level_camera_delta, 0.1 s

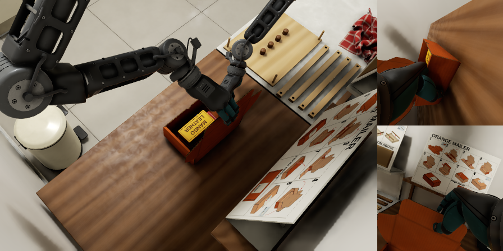R 145 804 435, 42 91 -6, 65 -34 -68, 31, tips 15 24 124, 21 71 125, 4 68 125, -13 71 121. L 202 1059 571, 33 82 -46, 79 3 62, 4, tips 13 -44 122, 20 -63 124, 4 -63 124, -13 -62 122. Base. Camera 1079, 5 90 43, 100 -5 0

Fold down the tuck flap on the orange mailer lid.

R500500500500500500493t500504500i500496500m500496500r500496500 L501504501500500499496t504476488i500512496m501507497r501504499
